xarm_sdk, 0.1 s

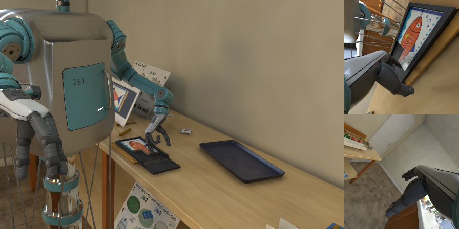R 411 -480 333, 36 -22 -91, 89 -21 40, 96, tips 15 -12 123, 21 106 124, 4 106 125. L 230 337 34, 49 -1 -87, 44 87 23, 46, tips 15 -5 124, 14 -89 125, 7 -43 74. Base. Camera 767 -804 572, -38 88 -29, 91 42 7
right.set_servo_cartesian([411.5, -479.7, 332.7, 156.0, 7.1, 73.5])
right.set_gripper_position(850)
right.move_thumb(15.1, -12.0, 123.1)
right.move_index(21.2, 105.7, 124.2)
right.move_middle(4.1, 106.3, 125.3)
left.set_servo_cartesian([230.1, 337.1, 34.2, 165.0, 25.3, 146.9])
left.set_gripper_position(407)
left.move_thumb(15.2, -5.2, 124.4)
left.move_index(13.7, -88.8, 125.1)
left.move_middle(6.5, -43.5, 73.9)
base.move(0.0, 0.0, 0.0)

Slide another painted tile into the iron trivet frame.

right.set_servo_cartesian([411.1, -479.4, 333.0, 156.0, 7.1, 73.5])
right.move_thumb(15.0, -12.0, 123.1)
right.move_index(21.2, 105.6, 124.3)
left.set_servo_cartesian([229.6, 336.5, 46.1, 165.6, 25.0, 147.6])
left.set_gripper_position(403)
left.move_thumb(15.2, -5.4, 124.4)
left.move_index(16.2, -87.9, 125.2)
left.move_middle(6.6, -43.6, 73.4)
base.move(-0.1, 0.0, 0.0)
